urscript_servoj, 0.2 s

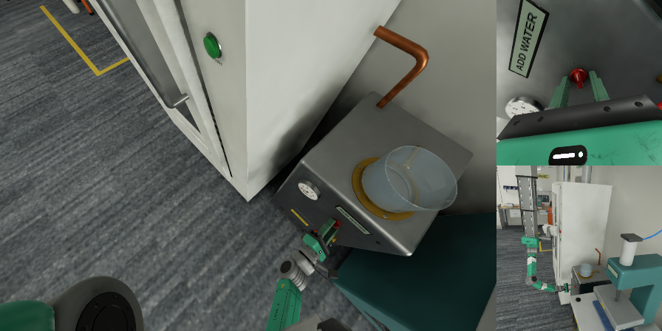R joints 78 58 -134 91 -104 -39 23, 515 -41 659, 92 39 0, 28 -65 -71, 37. Torso joints 15. Base. Camera 219 53 1303, 13 34 -93, 94 -35 0
servoj([1.3587, 1.0183, -2.3372, 1.5876, -1.8075, -0.6785, 0.4008])
rq_move(169)
set_torso([0.015])
set_base([0.000, 0.000, 0.0000])

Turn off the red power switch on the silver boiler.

servoj([1.3553, 1.0192, -2.3359, 1.5847, -1.8083, -0.6788, 0.4042])
set_base([0.000, 0.000, 0.0001])
